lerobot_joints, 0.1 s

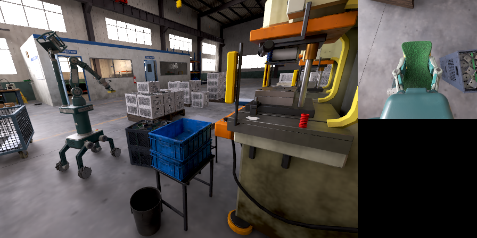R joints 33 1 139 87 22 68, 417 -166 980, 70 0 -72, 0 -100 1, 43. Base. Camera -1243 -1895 1174, 88 37 -29, 37 -93 -4
{"j1.pos": 32.7, "j2.pos": 0.8, "j3.pos": 138.6, "j4.pos": 87.2, "j5.pos": 21.9, "j6.pos": 68.2, "grip.pos": 62, "forward.pos": 0.0, "left.pos": 0.0, "turn_left.pos": 0.0}

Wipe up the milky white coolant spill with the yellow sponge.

{"j1.pos": 32.7, "j2.pos": 0.8, "j3.pos": 138.6, "j4.pos": 87.1, "j5.pos": 21.9, "j6.pos": 68.3, "grip.pos": 59, "forward.pos": -1.0, "left.pos": -0.8, "turn_left.pos": 0.0}
